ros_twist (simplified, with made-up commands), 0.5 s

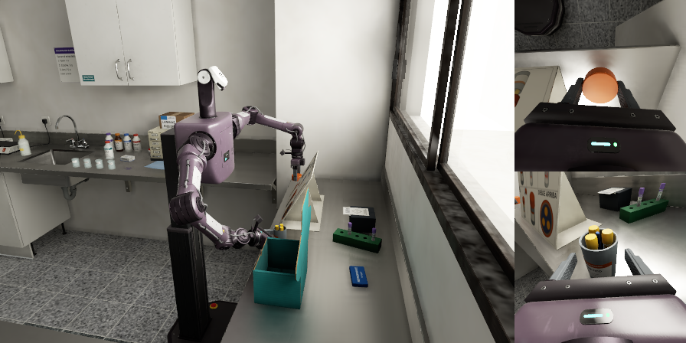R 386 -109 42, 65 70 -29, 73 -68 0, 90. L 366 554 70, 1 1 -100, 13 99 1, 61. Base. Camera 637 -1452 837, -23 91 -34, 97 24 -3

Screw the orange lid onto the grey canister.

right_twist: {linear: {x: 0.005, y: 0.001, z: -0.003}, angular: {x: 0.00, y: 0.00, z: 0.00}}
right_gripper: {position: 0.036}
left_twist: {linear: {x: -0.101, y: -0.216, z: -0.001}, angular: {x: 0.00, y: 0.00, z: -0.18}}
left_gripper: {position: 0.052}
cmd_vel: {linear: {x: 0.000, y: 0.000}, angular: {z: 0.000}}
